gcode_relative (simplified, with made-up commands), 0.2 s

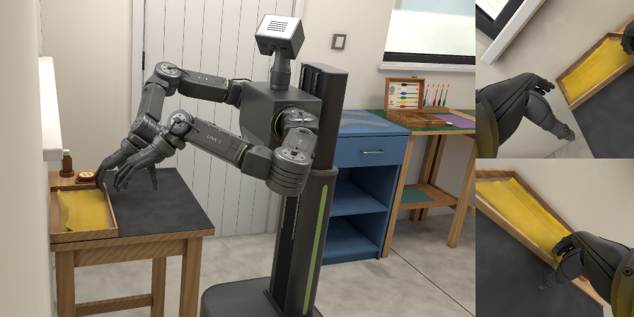R 586 36 41, 0 0 -100, 100 -1 0, 55, tips 13 4 106, 18 71 105, 4 73 105, -10 75 102, -23 76 91. L 555 246 130, 10 0 -99, -99 0 -10, 81, tips 12 11 103, 18 -88 105, 3 -90 105, -11 -90 102, -23 -86 87. Base. Camera 762 1387 642, -37 -87 -34, -93 36 9

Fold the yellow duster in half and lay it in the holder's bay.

T1 G91 G1 X0.0 Y-1.0 Z-11.0 A0.0 B0.0 C0.0 S57.5
T1 M100 (thumb) -1.2 -13.4 -0.7
T1 M100 (index) 0.0 9.4 1.0
T1 M100 (middle) 0.0 4.7 1.0
